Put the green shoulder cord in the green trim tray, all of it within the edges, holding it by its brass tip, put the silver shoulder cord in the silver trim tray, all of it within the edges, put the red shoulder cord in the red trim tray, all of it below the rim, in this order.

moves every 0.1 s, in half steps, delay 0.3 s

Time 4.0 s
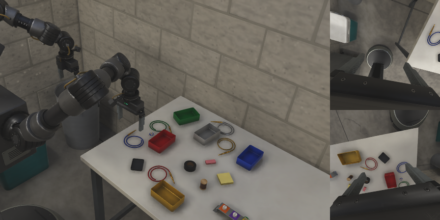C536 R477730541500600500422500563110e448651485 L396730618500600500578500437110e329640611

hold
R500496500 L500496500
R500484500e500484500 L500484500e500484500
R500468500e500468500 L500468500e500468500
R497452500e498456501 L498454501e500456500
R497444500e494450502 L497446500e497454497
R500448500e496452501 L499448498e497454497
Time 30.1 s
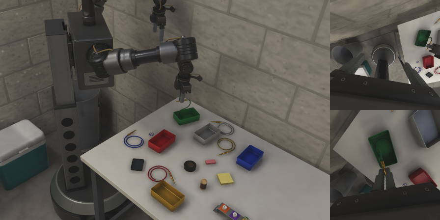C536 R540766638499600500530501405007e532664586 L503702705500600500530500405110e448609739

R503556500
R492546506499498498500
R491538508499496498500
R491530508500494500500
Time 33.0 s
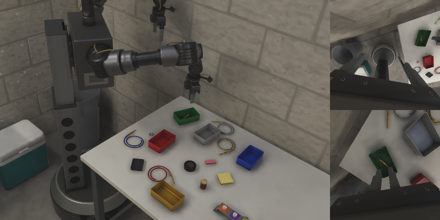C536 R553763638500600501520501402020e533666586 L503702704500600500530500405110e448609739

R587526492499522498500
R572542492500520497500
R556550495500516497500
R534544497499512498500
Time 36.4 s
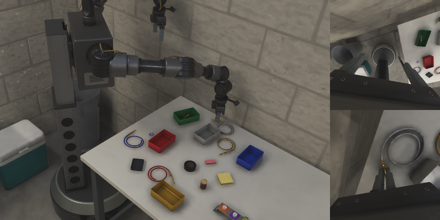C536 R591791636500600500492500400007e535700615 L503702705500600500530500405110e448609739

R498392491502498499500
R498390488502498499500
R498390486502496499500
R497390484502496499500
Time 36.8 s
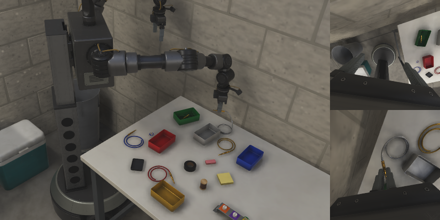C536 R591772635501600500493500400007e536685608 L503702705500600500530500405110e448609739

R496392485502496499500
R498392486502496496500e480424491
R500390487503494495500e474420488
R497390487503494495500e471424490
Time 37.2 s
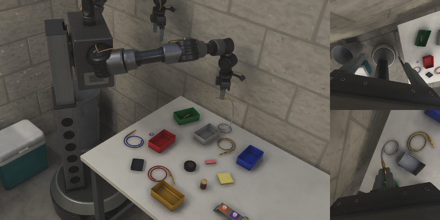C536 R591749632502600502495502400007e534670603 L503702705500600500530500405110e448609739

R498390488504494492500
R497392490505494491500e470432492
R493392488505494491500e463430484
R484392484505494491500
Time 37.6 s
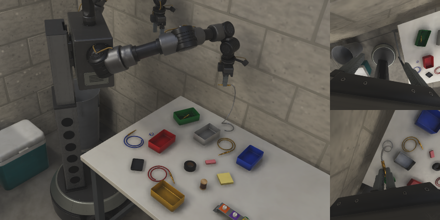C536 R590727629506600504499504400007e529654600 L503702705500600500530500405110e448609739

R476392481507494489500
R470392476507494489500e447432455
R460402468505496491500e442434449
R451418463505496493500
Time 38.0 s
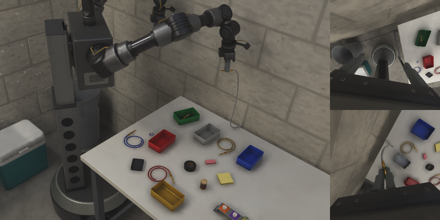C536 R588702626513599509504508400007e520637594 L503702705500600500530500405110e448609739

R448438463505496496500
R450456461503496497500
R452476462502496499500
R452492464500496500500e458482444
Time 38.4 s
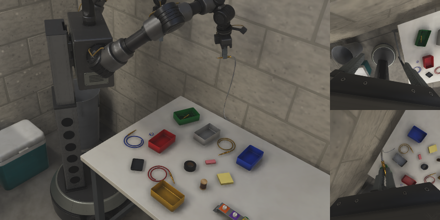C536 R581685620519597513507511401007e511628585 L503702705500600500530500405110e448609739

R455500467e460484452
R461500472500498503500
R472498479
R481500487
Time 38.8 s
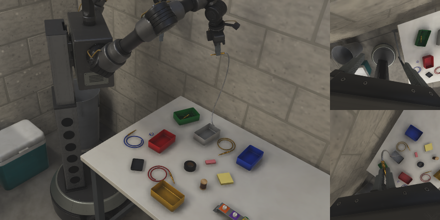C536 R570679612520597515511513401007e501622570 L503702704500600500530500405110e448609739

R491500492
hold
hold
hold
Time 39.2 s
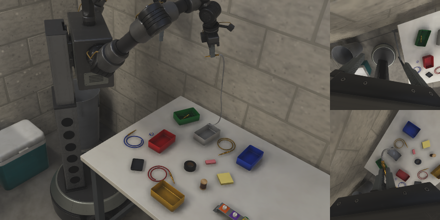C536 R565679608519597515511513401007e498622565 L503702705500600500530500405110e448609739

hold
hold
hold
hold
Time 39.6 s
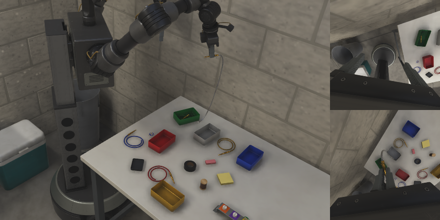C536 R564679607519597515511513401007e498622565 L503702705500600500530500405110e448609739

hold
R498500501
hold
hold
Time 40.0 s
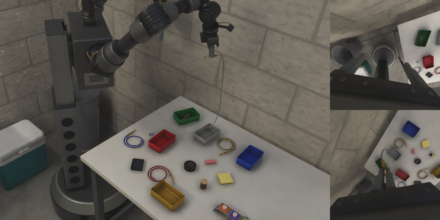C536 R564679607519597515511513401007e498622565 L503702705500600500530500405110e448609739

hold
hold
hold
hold
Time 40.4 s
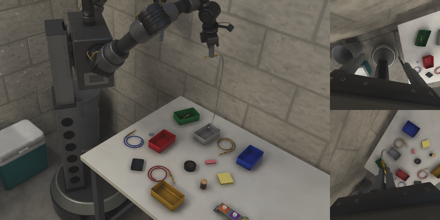C536 R564679608519597515511513401007e498622565 L503702705500600500530500405110e448609739

hold
hold
hold
hold
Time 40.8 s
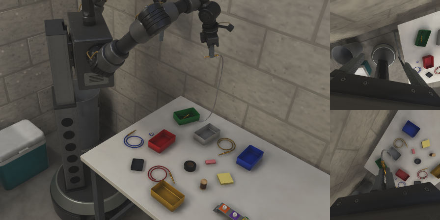C536 R564679608519597515511513401007e498622565 L503702705500600500530500405110e448609739

hold
hold
hold
hold
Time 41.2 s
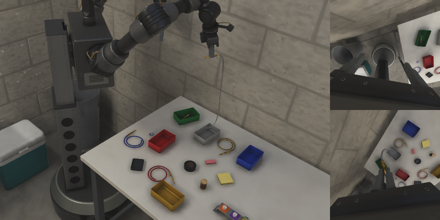C536 R564679608519597515511513401007e498622565 L503702705500600500530500405110e448609739

hold
hold
hold
hold
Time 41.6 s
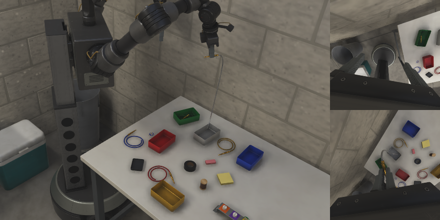C536 R564679608519597515511513401007e498622565 L503702705500600500530500405110e448609739

hold
hold
hold
hold
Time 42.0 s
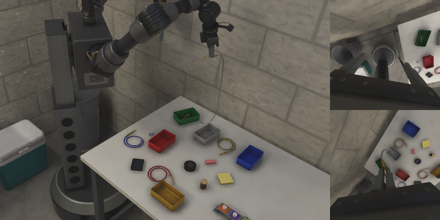C536 R564679608519597515511513401007e498622565 L503702705500600500530500405110e448609739

hold
hold
hold
hold
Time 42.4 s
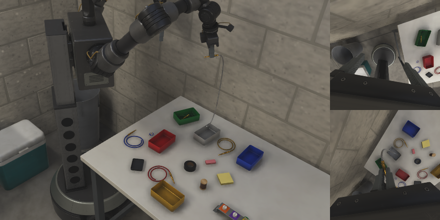C536 R564679608519597515511513401007e498622565 L503702705500600500530500405110e448609739

hold
hold
hold
hold
